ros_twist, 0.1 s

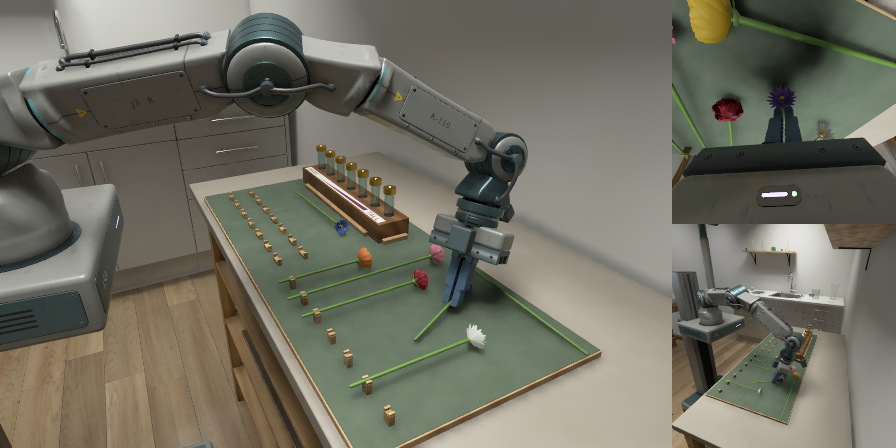R 664 -185 856, -33 -18 -93, 48 -88 0, 3. Base. Camera 312 -679 1273, 28 85 -44, 95 -33 -2

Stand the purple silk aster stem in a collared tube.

twist: {linear: {x: -0.003, y: 0.106, z: 0.137}, angular: {x: 0.12, y: -0.18, z: 0.04}}
gripper: {position: 0.000}
cmd_vel: {linear: {x: 0.000, y: 0.000}, angular: {z: 0.00}}
